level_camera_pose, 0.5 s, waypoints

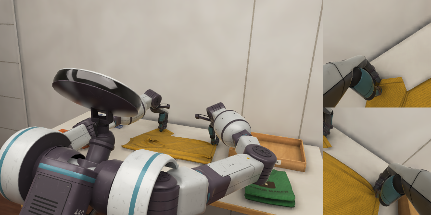R 308 669 1506, 0 100 1, 35 0 93, 0, tips 22 58 147, 30 68 152, 6 69 151. L 20 666 1709, 0 100 0, -36 0 -93, 12, tips 22 -41 153, 30 -73 155, 6 -75 154. Base. Camera 1487, 1 30 96, 100 -3 0
R577667627500600501535500593000t500500500i500500500m500500500 L505667677500600500464500407012t500500500i500500500m500500500 B500500500

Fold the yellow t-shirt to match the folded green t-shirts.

R577668625500600500536500593000t502515494i499484494m500495499 L504668676500600500464500407000t500492500i500511499m500508500
